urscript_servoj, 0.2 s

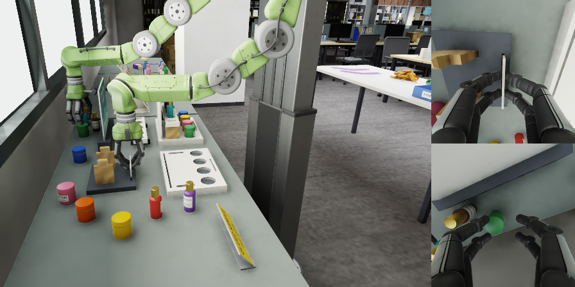R joints 30 51 -17 51 32 -103 -52, 565 -474 88, 0 0 -100, 59 81 0, 45, tips 18 -31 147, 18 30 147, -18 30 147, -18 -30 147. L joints -31 8 31 49 34 -106 49, 479 -39 54, 0 0 -100, -97 26 0, 0, tips 18 8 146, 18 -8 146, -18 -8 146, -18 8 147. Torso joints 843. Base. Camera 708 912 536, -46 -79 -39, -87 49 3
servoj([0.5190, 0.8926, -0.2956, 0.8850, 0.5580, -1.7894, -0.9067]) # right
rq_move(164) # right
set_thumb([0.018, -0.031, 0.147]) # right
set_index([0.018, 0.030, 0.147]) # right
set_middle([-0.018, 0.030, 0.147]) # right
set_ring([-0.018, -0.030, 0.147]) # right
servoj([-0.5352, 0.1405, 0.5401, 0.8519, 0.5892, -1.8556, 0.8609]) # left
rq_move(255) # left
set_thumb([0.018, 0.008, 0.146]) # left
set_index([0.018, -0.008, 0.146]) # left
set_middle([-0.018, -0.008, 0.146]) # left
set_ring([-0.018, 0.008, 0.147]) # left
set_torso([0.843])
set_base([0.000, 0.000, 0.0000])

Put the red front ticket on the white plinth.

servoj([0.5191, 0.8898, -0.2951, 0.8906, 0.5597, -1.7931, -0.9052]) # right
rq_move(163) # right
servoj([-0.5421, 0.0902, 0.5942, 0.8900, 0.6114, -1.9139, 0.8964]) # left
set_thumb([0.018, 0.004, 0.144]) # left
set_index([0.018, -0.001, 0.144]) # left
set_middle([-0.018, -0.002, 0.144]) # left
set_ring([-0.018, 0.002, 0.143]) # left
set_base([0.000, 0.000, 0.0001])
